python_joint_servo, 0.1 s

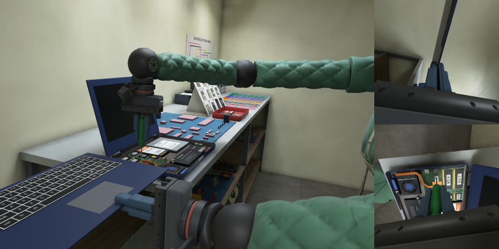R joints 86 -3 -84 69 -96 94 154, 808 293 109, 1 0 -100, 99 14 1, 17. L joints 61 98 -93 123 -56 -39 48, 654 614 87, 100 0 0, 0 0 100, 3. Torso joints 593. Base. Camera 392 999 343, 35 -91 -23, -93 -37 6
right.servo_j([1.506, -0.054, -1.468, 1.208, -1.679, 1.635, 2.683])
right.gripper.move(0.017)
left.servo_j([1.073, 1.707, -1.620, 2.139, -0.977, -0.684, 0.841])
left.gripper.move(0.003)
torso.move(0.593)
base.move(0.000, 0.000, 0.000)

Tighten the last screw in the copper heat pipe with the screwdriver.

right.servo_j([1.515, -0.054, -1.481, 1.205, -1.663, 1.626, 2.201])
right.gripper.move(0.000)
left.servo_j([1.073, 1.705, -1.623, 2.138, -0.990, -0.695, 0.851])
left.gripper.move(0.000)
